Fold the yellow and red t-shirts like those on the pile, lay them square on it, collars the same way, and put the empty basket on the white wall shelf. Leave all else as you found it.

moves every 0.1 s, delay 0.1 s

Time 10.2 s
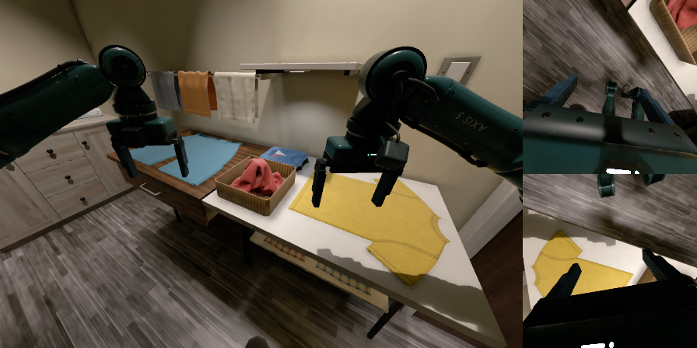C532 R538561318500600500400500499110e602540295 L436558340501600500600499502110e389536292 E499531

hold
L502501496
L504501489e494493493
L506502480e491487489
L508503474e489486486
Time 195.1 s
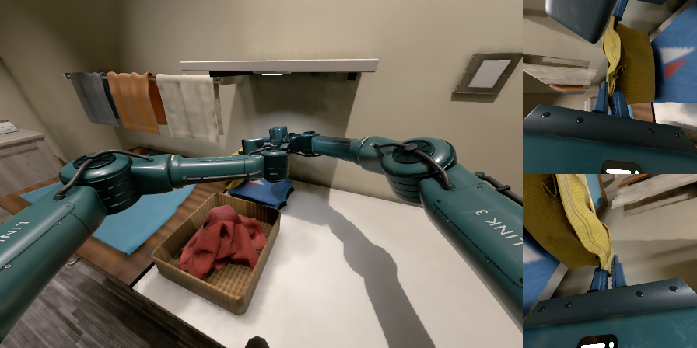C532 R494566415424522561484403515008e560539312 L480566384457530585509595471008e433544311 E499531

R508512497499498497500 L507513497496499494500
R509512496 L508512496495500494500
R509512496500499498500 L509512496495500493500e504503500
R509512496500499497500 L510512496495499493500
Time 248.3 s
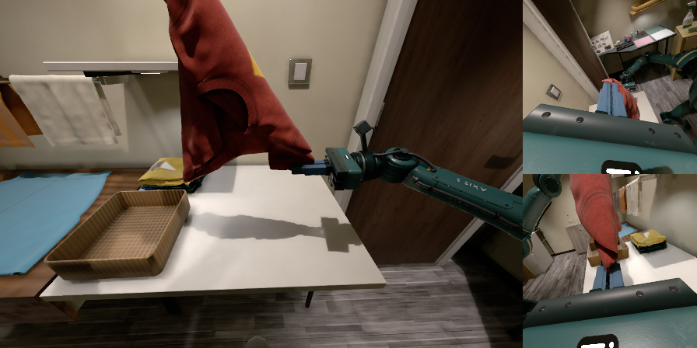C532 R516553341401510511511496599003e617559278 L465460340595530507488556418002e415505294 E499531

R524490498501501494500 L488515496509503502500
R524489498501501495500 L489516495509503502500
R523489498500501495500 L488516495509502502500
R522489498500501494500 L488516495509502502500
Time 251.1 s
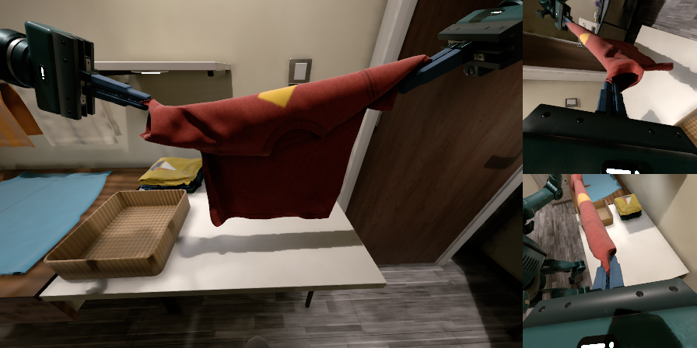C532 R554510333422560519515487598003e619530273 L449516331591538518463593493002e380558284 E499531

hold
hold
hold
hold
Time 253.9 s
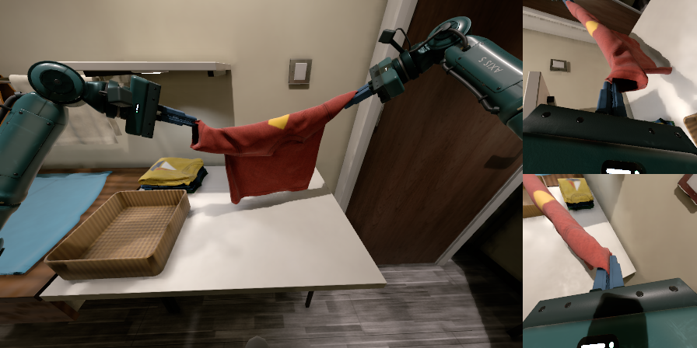C532 R558527386436563544525462589003e597528296 L456533361577541549466591478002e385562287 E499531

R506526473494497499500 L502526489497503505500
R506527468494497499500 L502527488497503505500
R506528466494496499500 L503527487497503505500e492505489
R506527466495496499500 L503525486497502505500
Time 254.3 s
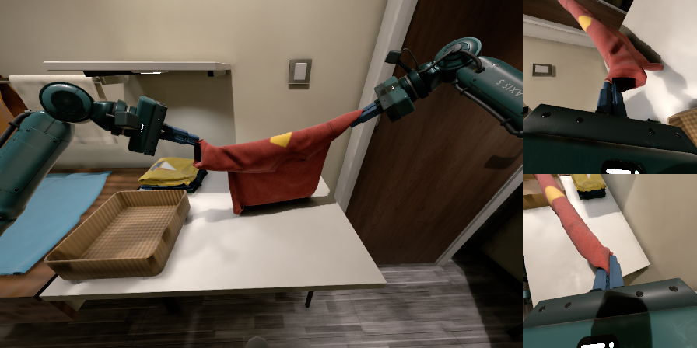C532 R560538374436567537520469593003e607535290 L457544356576548544458588476002e383566284 E499531

R505526468495496500500 L502524486497502505500
R504525469494497500500 L502523487497503505500
R503524471494497500500 L501522488497503505500
R503524472494497500500 L502521487498503505500
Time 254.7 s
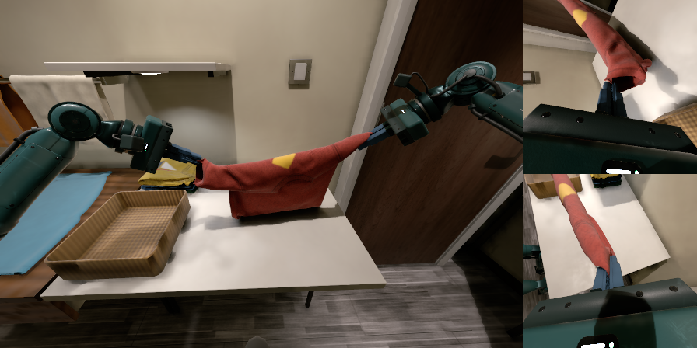C532 R562550361435570529516476596003e616541280 L458555351574555540452584474002e380568280 E499531

R503523472494497500500 L501520486498503505500
R502523471495497499500 L501519486498503505500
R502523470495497499500 L501519485497503505500
R501522470494497500500 L501519484497504505500
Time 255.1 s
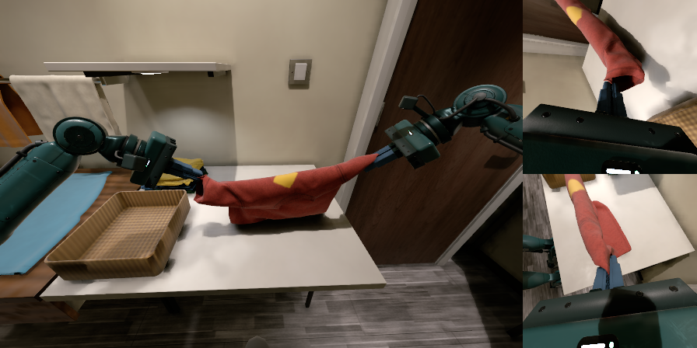C532 R563560349434572521512482598003e622545272 L458563345571561535445579474002e378570277 E499531

R501522471494496500500 L500518484498504505500
R501522470495496500500 L500518484498503505500
R500521470495497500500 L501517483498503505500
R500519472495498500500 L501516484497503505500
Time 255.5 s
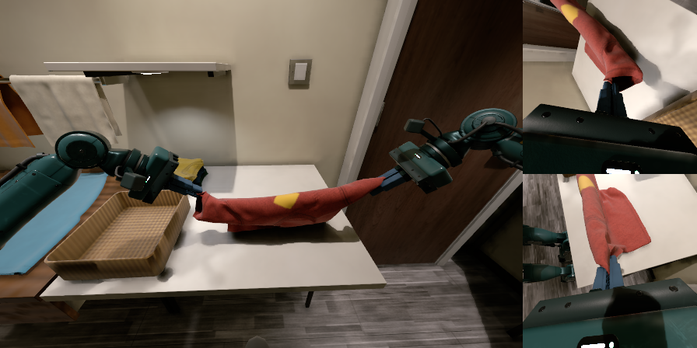C532 R563569337433573513508490599003e626547263 L458571338568567530438574474002e376571274 E499531

R500518474495498500500 L500514485498503504500
R500514479496498500500 L500511488498502503500
R500510484497498500500 L500508491499501502500
R500505492 L499504495499501502500
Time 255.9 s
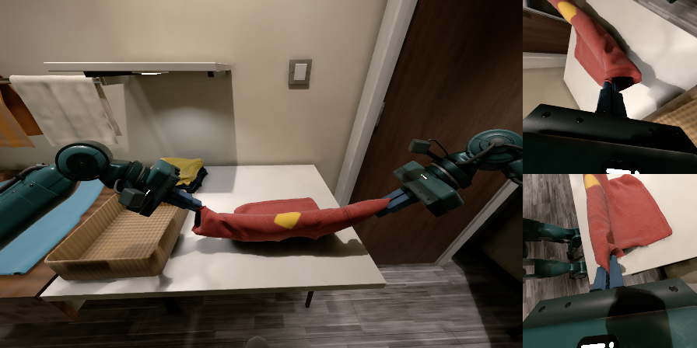C532 R563576327433574507505496600003e628549255 L459576332565571525434570474002e375571271 E499531

R500502497
hold
hold
hold
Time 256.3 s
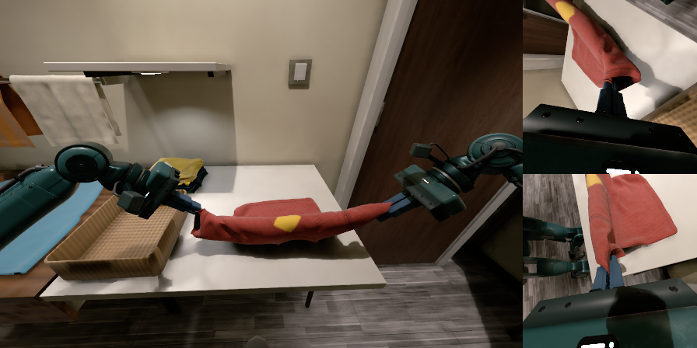C532 R563577325433574505504497600003e629549254 L458577331565572524432569474002e375571271 E499531

hold
hold
hold
R500504494499499500500 L501503494500500501500
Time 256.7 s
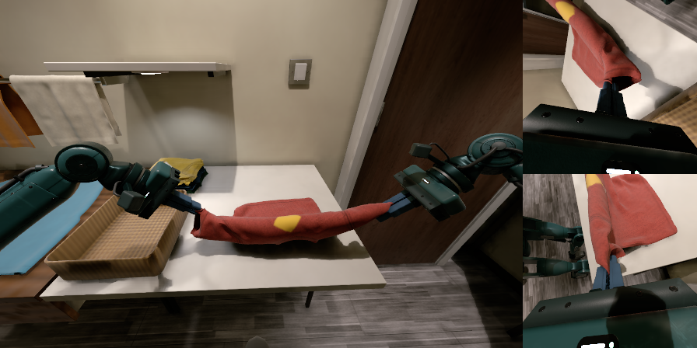C532 R563577325433574505504497600003e629549254 L458577331565572524432569474002e375571271 E499531

R501509487498498500500 L502507487499500503500
R502513481497498500500 L502511480498501505500
R503515478496497500500 L502514476498502506500
R503516476496497500500 L502515475498502506500
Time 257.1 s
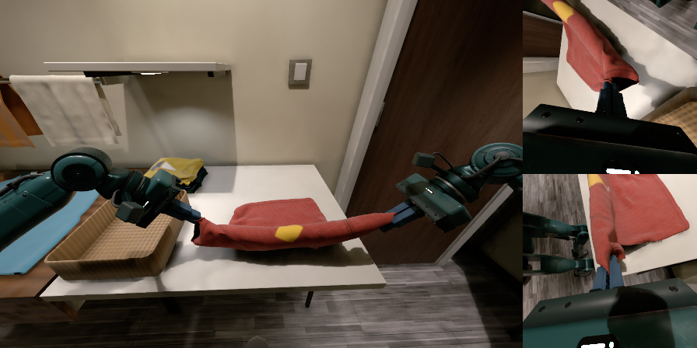C532 R564581320433574502502500600003e629549251 L459580325561576523429565474002e373571269 E499531

R503517476497497500500 L502515476498501506500
R503518477497497500500 L502515476497501506500
R503519477497497500500 L502517475497502506500
R503521476498498500500 L502519473497502506500
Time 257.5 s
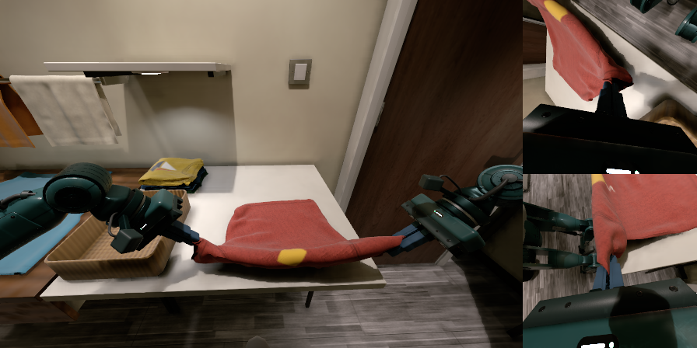C532 R565589310433574495498504600003e630548244 L460587315555581519423558473002e372570266 E499531

R503522475498498500500 L502519472498501507500
R503522476 L502519473498501507500
R503521480498499500500e501499485 L502518477498501507500
R502516488499499500500e500502493 L502514486498500506500e501502504
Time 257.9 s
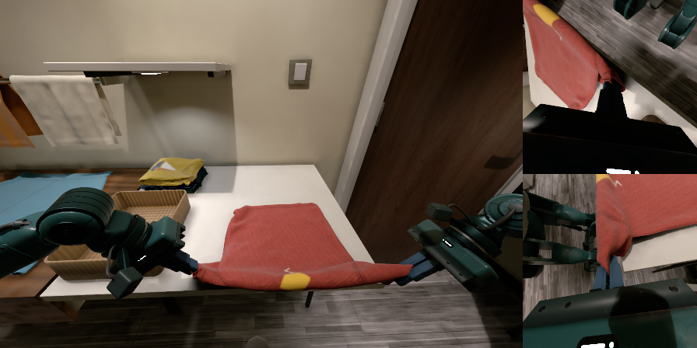C532 R566598300433574492496506600003e631547236 L461595304547587516417550473002e371571263 E499531

R501511498499498500500 L501510498498498505500
R500507511 L500507512498496505500
R500506521499498500500 L499507523498495504500
R500504529500498500500 L499505532498494504500
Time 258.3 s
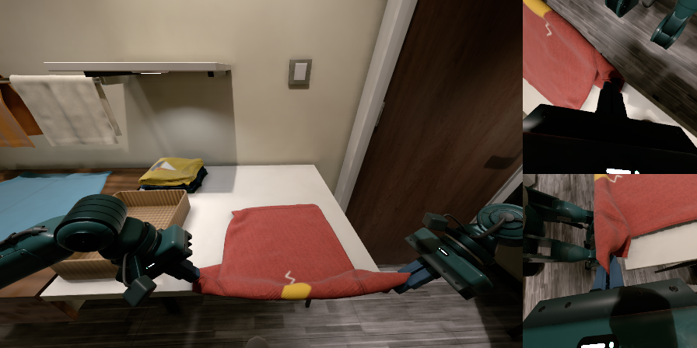C532 R566602301433574490494508600003e631548236 L461599305540591515415542469002e373572267 E499531

R500503532 L499504535498494504500
R499503531500499500500 L500502535499494503500
R499502529500499500500 L500501532499494503500
R499501527 L499500530499493503500
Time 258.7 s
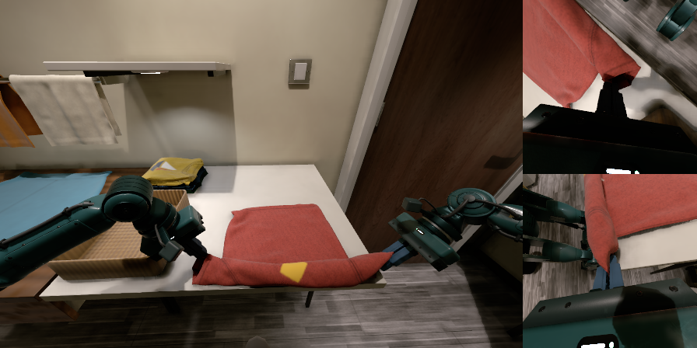C532 R566604314433574488491508599003e630551249 L461601319534593515416537460002e379574275 E499531

R500501525501499499500 L499500529499493503500
R499501524500498499500 L499501528499493502500
R499501524500498500500 L499501529500493502500
R499501522e492500522 L499500528499493502500
